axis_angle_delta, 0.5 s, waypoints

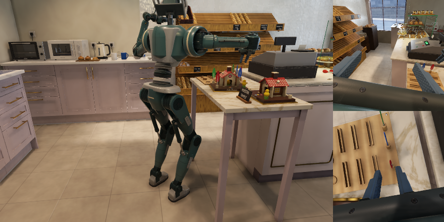R 589 -247 1031, 28 38 -88, 81 -59 0, 30. L 363 352 1353, 91 -39 -12, -41 -88 -24, 110. Base. Camera -1009 -1085 1226, 64 69 -34, 73 -68 -1

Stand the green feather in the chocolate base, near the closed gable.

right position: 10.7 13.8 -1.8; rotation: -0.54 -0.27 -0.79 0.6
left position: 0.0 0.0 0.0
base: 0.0 0.0 0.0
